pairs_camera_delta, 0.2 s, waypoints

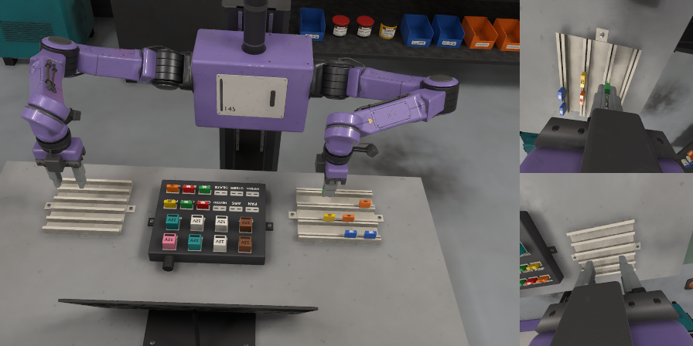R -449 18 1150, -5 67 74, -100 -4 -3, 46. L 178 43 1256, -5 67 74, 1 -74 68, 8. Base. Camera 1030, 5 -67 -74

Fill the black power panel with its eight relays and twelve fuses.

R: position x=+0 y=+1 z=+0 rotation rx=+0.1 ry=-0.1 rz=+0.0 | L: position x=-90 y=-9 z=-29 rotation rx=+0.0 ry=-0.2 rz=+0.1 grip=-8 | base forward=+0 left=+0 turn_left=+0.0
